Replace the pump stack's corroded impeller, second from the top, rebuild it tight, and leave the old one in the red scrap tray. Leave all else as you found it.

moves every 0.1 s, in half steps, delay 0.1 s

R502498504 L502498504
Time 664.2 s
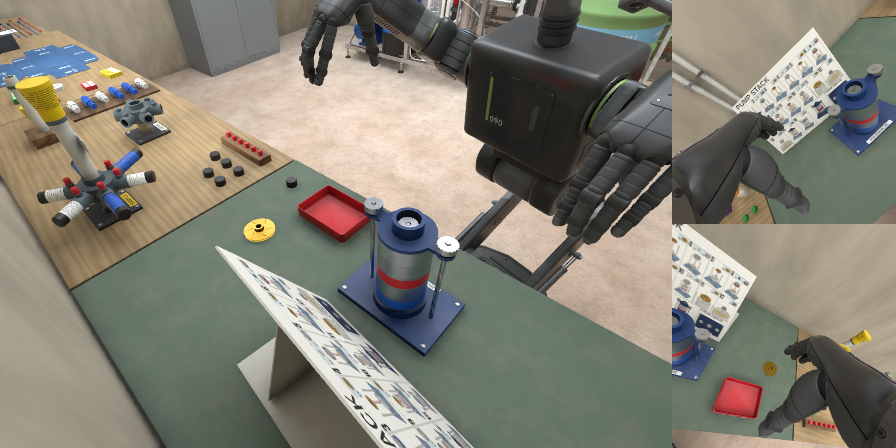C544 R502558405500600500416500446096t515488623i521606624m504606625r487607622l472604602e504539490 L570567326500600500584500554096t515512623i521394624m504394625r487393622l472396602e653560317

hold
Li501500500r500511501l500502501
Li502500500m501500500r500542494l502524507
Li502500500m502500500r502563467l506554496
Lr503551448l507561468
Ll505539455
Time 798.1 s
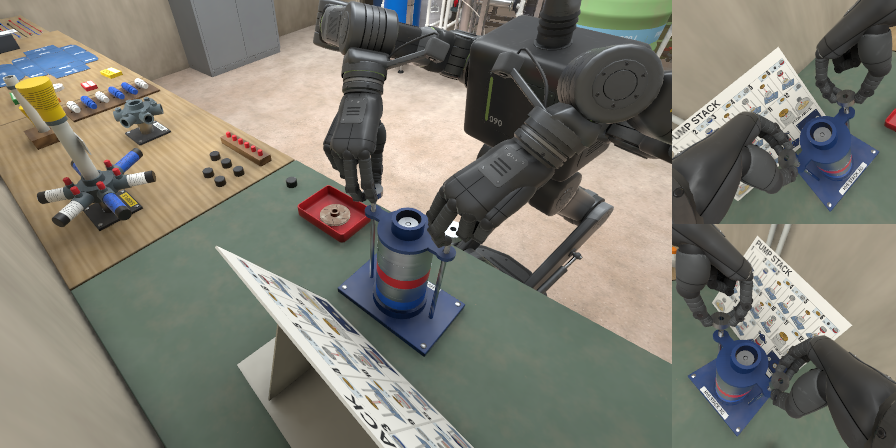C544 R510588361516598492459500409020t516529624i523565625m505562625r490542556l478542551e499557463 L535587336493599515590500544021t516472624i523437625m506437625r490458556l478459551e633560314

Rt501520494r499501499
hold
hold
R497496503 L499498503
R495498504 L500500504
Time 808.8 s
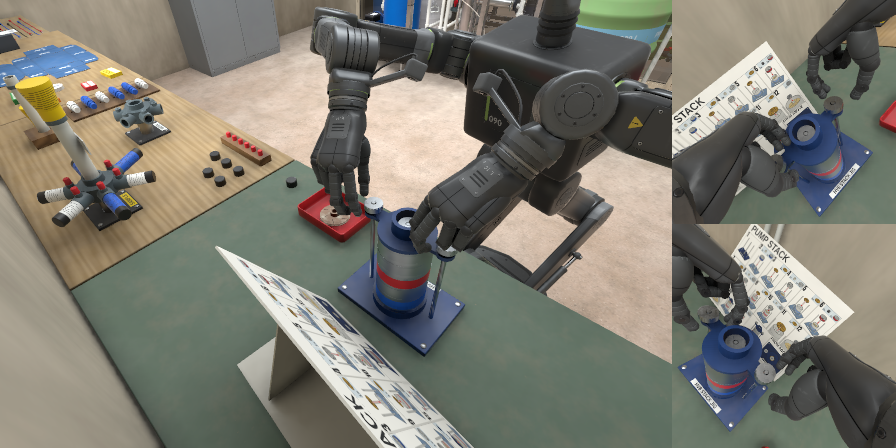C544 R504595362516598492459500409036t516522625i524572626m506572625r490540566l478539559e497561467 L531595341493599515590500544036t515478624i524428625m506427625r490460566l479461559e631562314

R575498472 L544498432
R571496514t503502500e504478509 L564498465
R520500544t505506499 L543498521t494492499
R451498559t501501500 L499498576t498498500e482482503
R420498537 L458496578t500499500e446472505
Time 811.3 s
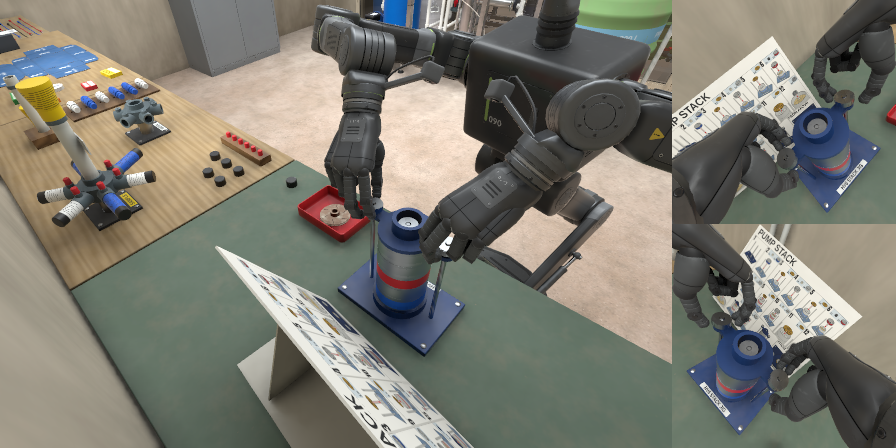C544 R510595361516598493459500409036t515521624i524572626m506572625r490540566l478539559e498560465 L535595337492599515590500544036t515479624i524428625m506428625r490460566l479461559e634564313

Rm500501500
Li500499500
hold
hold
L502498504
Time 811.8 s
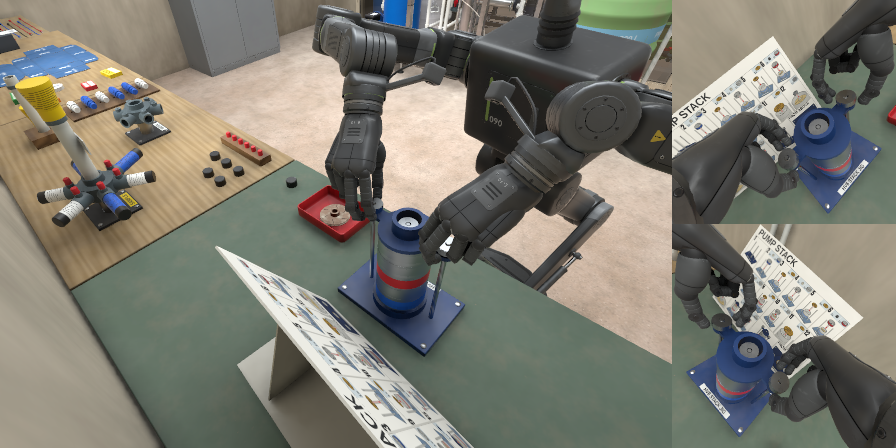C544 R510595360516598493459500409036t515521624i524572626m506573625r490540566l478539559e498560464 L535595337492599515590500544037t515479624i524428625m506428625r490460566l479461559e634564313

L502498504
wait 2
Rt500504500i500494499m500495500 Lt500495500i500505500m500504500
hold
Rt500504500i500494500m500495500 Li500505500m500504500
Rt500504500i500496500m500495500 Lt500501500i500505500m500504500
Ri500496500m500495500 Li500505500m500504500
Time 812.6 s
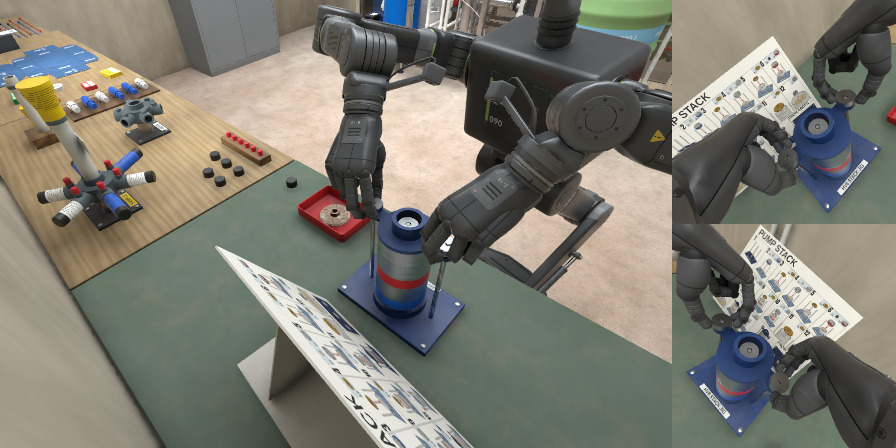C544 R510595360516598493459500409027t515525624i524566625m506567625r490540566l478539559e498560464 L535595337492599515590500544028t515476624i524433625m506432625r490460566l479461559e634564313

Rt500499500i500495500m500495500 Li500505500m500504500
Rt500498500i499500500m500495500 Li500506500m500504500
Rt500501500i499499500m500499500 Li500501500m500504500
Rt501512498i499494498m500496498r500500499 Lm500505500
Rt502521495i499490497m499492496r500500497l501500497 Lt501494499i499505498m500502499
Rt502521494i499489497m499491496 Lt502484496i498510497m500506497r500500498l500500498
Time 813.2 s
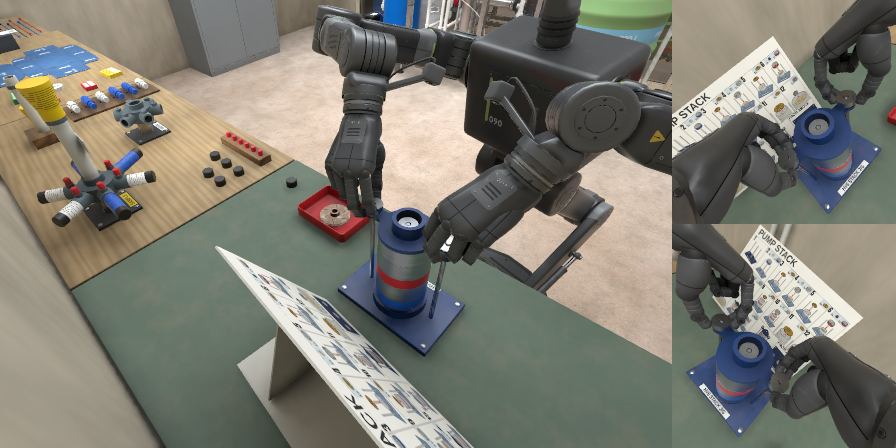C544 R510595360516598493459500409022t515526624i524564625m506562625r490540565l478539559e498560464 L535595337492599515590500544025t515477624i524437626m506438626r490460566l479461559e634564313

Rt502520494i498488497m499490496r500500497 Lt502475493i498515496m499510495r500500497
R502498504500508500500r500500497l501501498 L502498504500508500500t502476493i498515495m499511495l501500497
R502498504500524500500i498488496l501501498 L500496504500522500500t502482495i498512496m500509496r500500497
R502498504500536500500m500492497r500500497l500501498 L499496503500536500500r500500497l501499498
R502498504500540500500e512470493 L500496504500542500500t502480495i497512496l500500498
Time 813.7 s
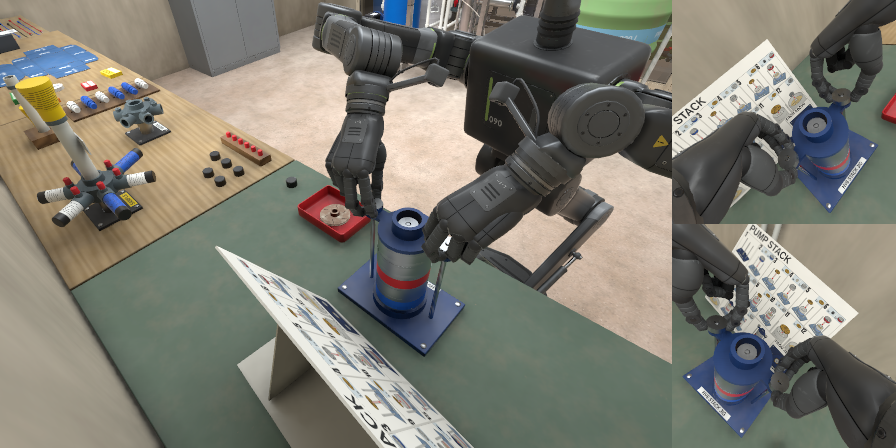C544 R510595360515598491451500413020t514527624i524563626m505561625r490540561l479540555e498559464 L535595337494599516593500536021t515474624i524438626m506439625r490460562l479461556e634565313

R502498506500540500500t504520494r500501497l500500498 L500498504500542500500t501478493i497514495m499509496r500500497l500500498
R502498506500542500500 L500496504500542500500t501475492i497516494m499510496l500500498
R502498506500542500500t505520494m500491496r500501498l500501498 L500498504500542500500t500474491i498517494m500511495r500499497l500499498
R502498504500542500500 L502496504500542500500m500510496l500499498
R502498504500542500500 L502496506500542500500
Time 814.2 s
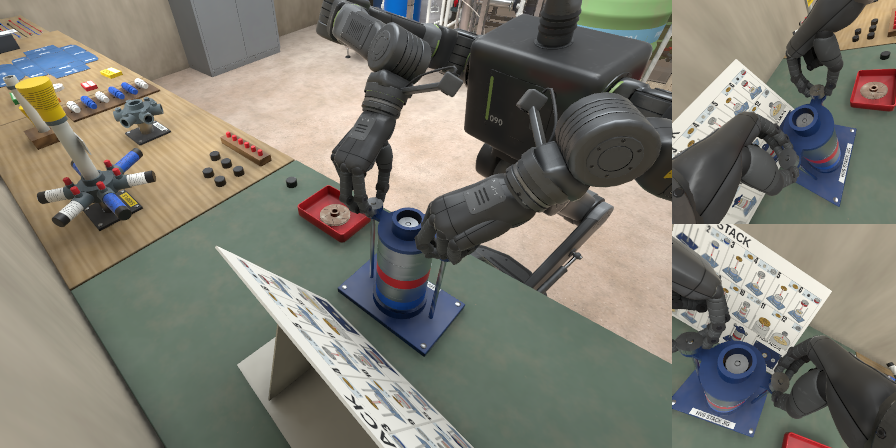C544 R510595361512598487424500435020t513527624i525562625m506562625r490541557l478541552e502552461 L535595336500599517600500502020t517474624i524438626m506440624r490459558l479460553e634567312

R502498504500542500500t506523493i497488496m500490496r500501499l500501499 L502496506500542500500t499474491r500499498l500499499e480504499
R502496504501532502500t506521493i497489496m500491496 L502498506500534500500
R502496504501518502500t506522493r500501499 L502496506500520500500
Rt506525492i498487496m499490496r500501499 L502496506i497518493r499498499l500499499
Rt507527491i498486495m499488495r500502499
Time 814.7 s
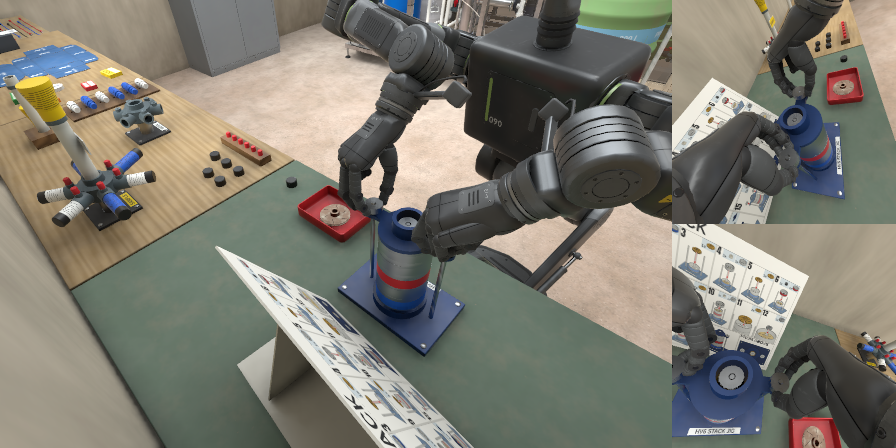C544 R510595361507599485410500456020t513527624i524562625m506561625r490542556l478542551e506548456 L535595336504598517597501476020t516473624i524438626m505440625r490458556l478459551e630569312

Rt507529490i497485495
Rt505522493i498489496m500491496 Lt499481494i497513495m500507497
Rt502508499i499496499m500497499r500499500 Lt500493499i499504499m500502499
Rt500499500i501500500m500501500 Lt500501500i500499500m500499500r500501500
R501496502t500499500i500501500m500501500 Lt500501500i501499500m500499500
Rt500499500i500502500m500502500 Lt500502500i500499500m500499500
Rt500498500i500503500m500502500 L502496504t500502500i500498500m500498500
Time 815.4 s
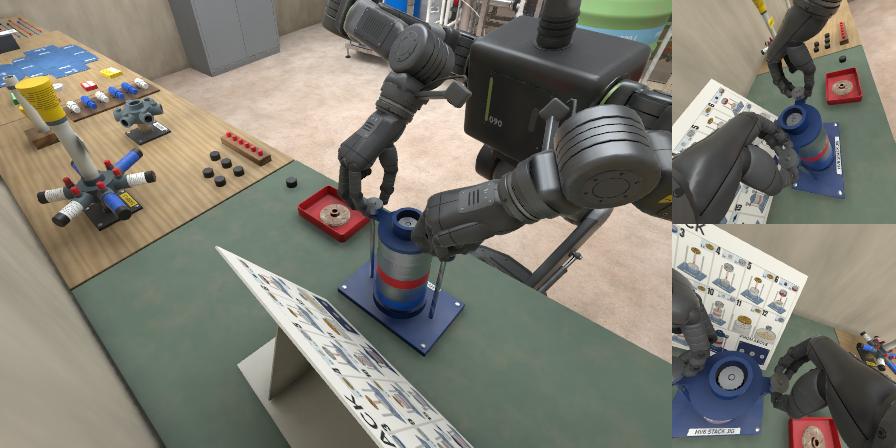C544 R510595361507599485410500456024t513524624i524564626m506563625r490542556l478542551e506548456 L535595337504598517597501476024t516475624i525435626m505437625r490458556l478458551e630569312

R502496504t501495500i500507500m500507500r500499502l500499501 L502494504t500505500i500494500m500493500r500500502l500501501
R502486504t502490500i500512500m500512500r500499504 L502484504t499509500i499488499m500486500r500501504l500501502
R500470504t502493500m500511500l500499504 L501470502t499507500m501488500r500502507l501502505
R498448505500498500500t501497500i499505500r500499506l501497504 L503448501498498501500t499503500i499494499m501493500l501501503
R497434510500494500500l501498506 L508434499498494501500m501499500r500500504l501502505
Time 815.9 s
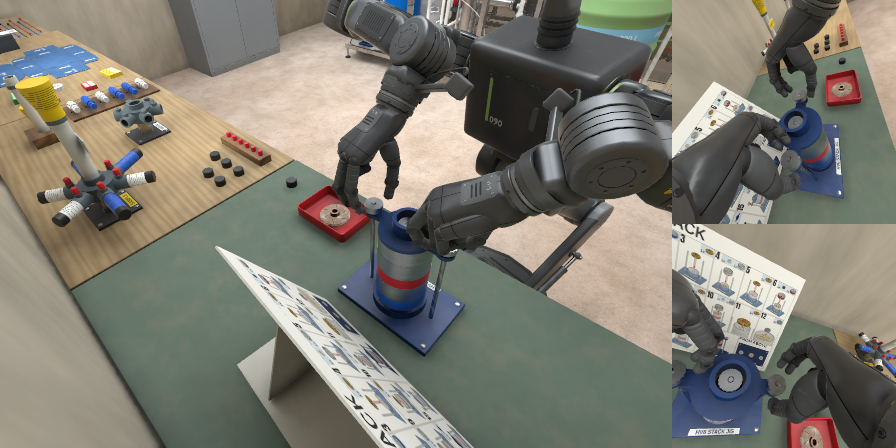C544 R510591361507599485410500456044t515516625i524576626m506575625r490541559l478541553e506547456 L535591337504598517597500476045t515484624i524424625m506424625r490459561l478460554e630568312

R489438526501488502500t500501500r500499504 L523438493496486500500r500499503l500501504
R479454543504478505500 L537456485495476498500r500500502l500501504
R468470559507470506500r500500502l500500502e479498565 L547474478493466499500r500500502e551486503
R463474567507464508500 L555478475491462499500
R460476572507462508500 L560480473491460499500r500500501
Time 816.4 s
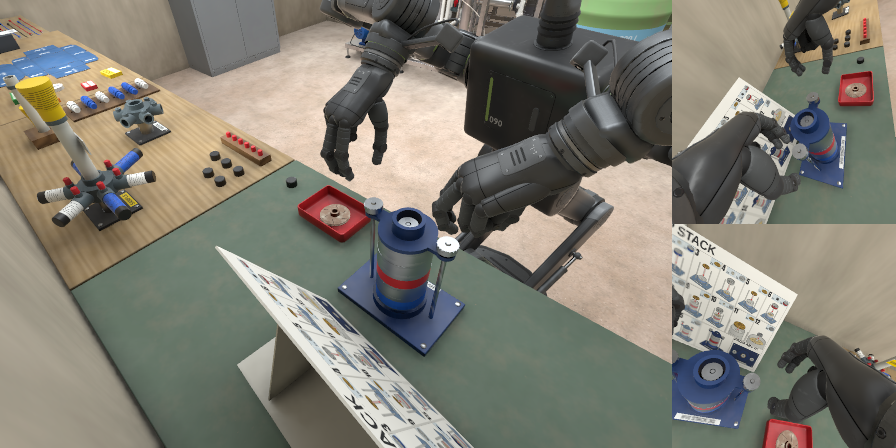C544 R505580369506599489418499442044t515517624i523576626m506576625r491540565l478539559e505544465 L542581333502599513600499494045t515483624i523423625m507424625r490459565l478461559e635564313

R461476574507460508500 L562480472490460497500
R460476572509460507500 L560480471490458497500
R462478570509462507500 L558478472490458497500
R466486564507464508500 L558478472490460497500
R473496554507470506500 L558480472490460497500
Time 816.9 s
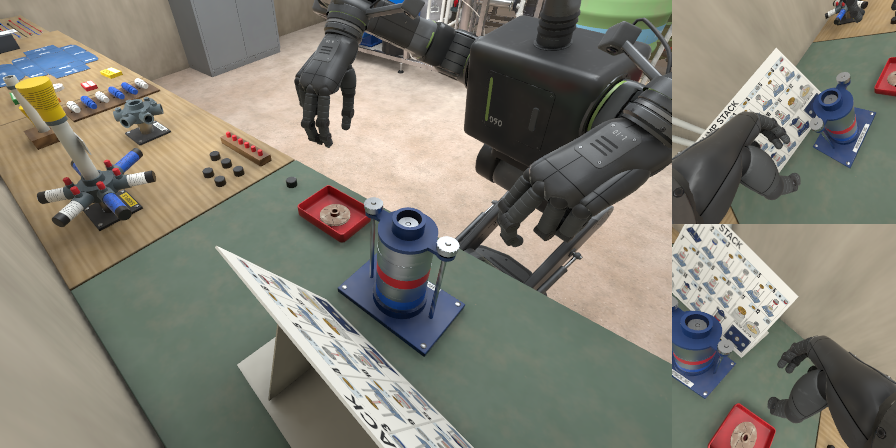C544 R495575386502600497441499419044t515517624i523576626m506576625r491540565l478539560e500548483 L557576325499600506596499529045t515483624i523423625m507424625r490459566l478461559e648564315

R482512535503480503500 L553488476490464497500
R492522518 L546498479493470499500
R499520507 L528516489495482498500
R499508503501500502500 L516524496497490499500
R501500502 L505520502
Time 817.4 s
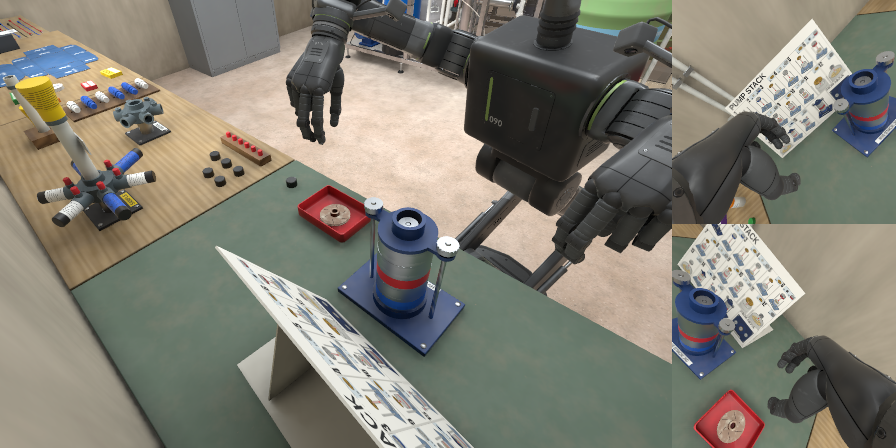C544 R492578393500600499452500413044t515517624i523576626m506576625r491540565l478539560e497552490 L567576319500600500586500551045t515483624i523423625m507424625r490459566l478461559e655566316

L501506502
hold
hold
hold
hold
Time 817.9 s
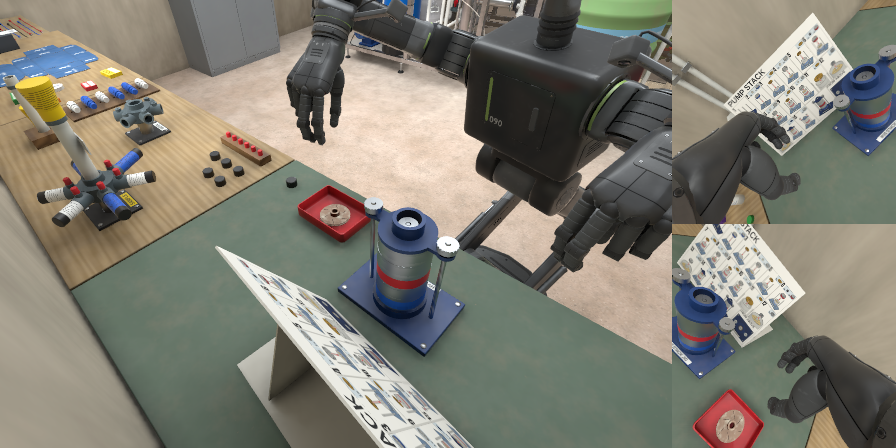C544 R492578392500600500452500412044t515517624i523576626m506576625r491540565l478539560e497552490 L567578319500600500586500552045t515483624i523423625m507424625r490459566l478461559e656567316

hold
hold
hold
hold
hold
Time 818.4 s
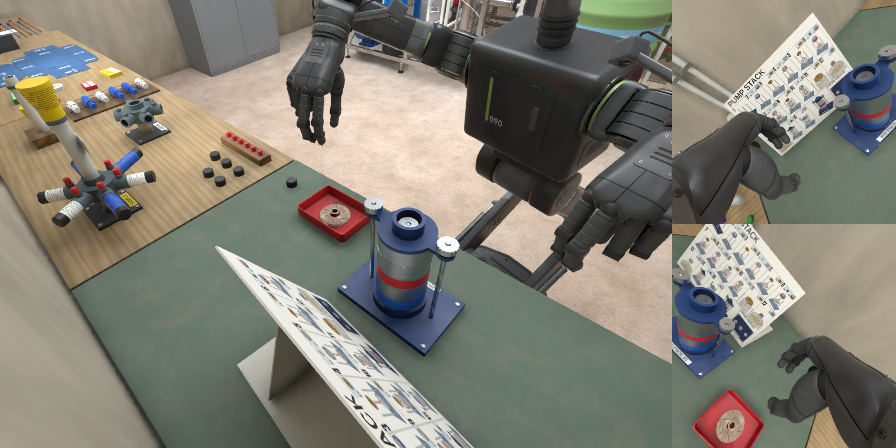C544 R492578392500600500452500412044t515517624i523576626m506576625r491540565l478539560e497552490 L567578319500600500586500552045t515483624i523423625m507424625r490459566l478461559e656567316

done
